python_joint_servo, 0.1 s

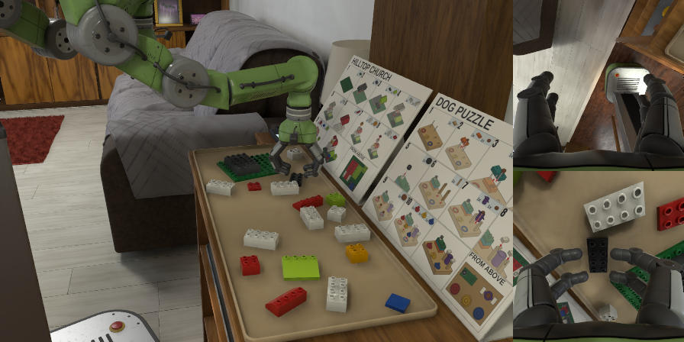R joints 1 11 31 49 144 112 7, 558 -204 23, -1 0 -100, -71 70 0, 35, tips 19 -28 131, 18 23 129, -18 23 129, -18 -23 129. L joints 22 -38 83 69 65 -153 133, 393 321 189, 0 0 -100, 0 -100 0, 126, tips 18 74 147, 18 -74 147, -18 -74 147, -18 74 147. Torso joints 744. Base. Camera -147 -1058 523, 52 75 -41, 83 -56 0
right.servo_j([0.015, 0.190, 0.543, 0.864, 2.506, 1.952, 0.126])
right.gripper.move(0.035)
right.move_thumb(0.019, -0.028, 0.131)
right.move_index(0.018, 0.023, 0.129)
right.move_middle(-0.018, 0.023, 0.129)
right.move_ring(-0.018, -0.023, 0.129)
left.servo_j([0.376, -0.662, 1.457, 1.212, 1.128, -2.678, 2.323])
left.gripper.move(0.126)
left.move_thumb(0.018, 0.074, 0.147)
left.move_index(0.018, -0.074, 0.147)
left.move_middle(-0.018, -0.074, 0.147)
left.move_ring(-0.018, 0.074, 0.147)
torso.move(0.744)
base.move(0.000, 0.000, 0.000)

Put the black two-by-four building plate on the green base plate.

right.servo_j([0.016, 0.189, 0.543, 0.863, 2.506, 1.952, 0.124])
right.gripper.move(0.043)
right.move_thumb(0.019, -0.030, 0.130)
right.move_index(0.018, 0.029, 0.131)
right.move_middle(-0.018, 0.029, 0.130)
right.move_ring(-0.018, -0.030, 0.131)
